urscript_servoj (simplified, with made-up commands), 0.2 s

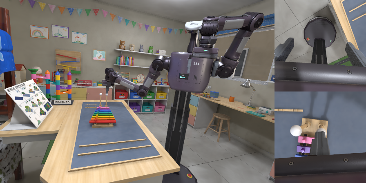R joints -22 21 84 98 36 -112 25, -17 -696 189, -18 -16 -97, -64 76 -1, 0. L joints 163 13 -124 110 -50 62 -173, 375 30 472, 0 0 -100, 0 -100 0, 110. Torso joints 781. Base. Camera 1135 -108 484, -95 -24 -20, -26 96 10
right: servoj([-0.3854, 0.3581, 1.4698, 1.7189, 0.6218, -1.9578, 0.4351])
right: rq_move(255)
left: servoj([2.8536, 0.2244, -2.1697, 1.9114, -0.8731, 1.0906, -3.0122])
left: rq_move(0)
set_torso([0.781])
set_base([0.000, 0.000, 0.0000])

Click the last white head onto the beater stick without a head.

right: servoj([-0.3587, 0.3399, 1.4641, 1.6826, 0.6264, -1.9198, 0.4274])
left: servoj([2.8527, 0.2119, -2.1632, 1.9008, -0.8740, 1.0966, -3.0076])
set_torso([0.780])
